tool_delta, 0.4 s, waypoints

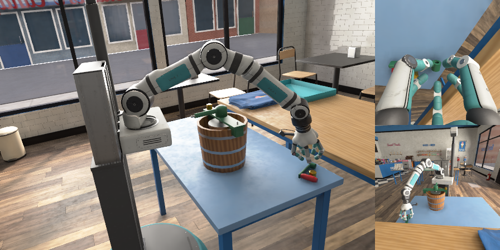R 480 626 1076, 27 95 14, 96 -27 -5, 44, tips 0 -30 146, 29 -9 146, 17 24 147, -18 24 146, -28 -9 147. Base. Camera 1412, -4 37 93, 100 10 0

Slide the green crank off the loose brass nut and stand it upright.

R495506542500492499501t500501500i499500500m499499500r501499500l501501500 B500500500
